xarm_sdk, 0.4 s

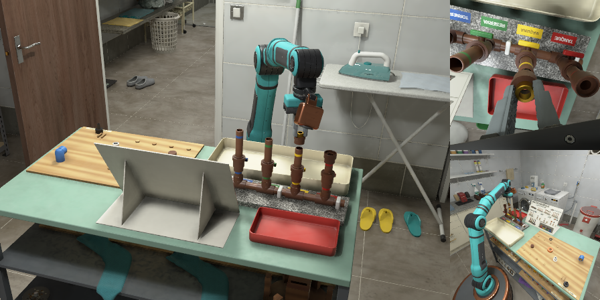R 488 575 1132, 0 0 -100, -80 60 0, 21. Base. Camera 1664 1472 1811, -61 -65 -46, -73 68 2
arm.set_servo_cartesian([488.4, 575.4, 1131.5, -179.8, -0.1, -127.0])
arm.set_gripper_position(165)
base.move(0.0, 0.0, 0.0)

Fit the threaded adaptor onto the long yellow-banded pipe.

arm.set_servo_cartesian([486.3, 576.0, 1129.5, -180.0, 0.0, -127.0])
arm.set_gripper_position(0)
base.move(0.0, 0.1, 0.0)
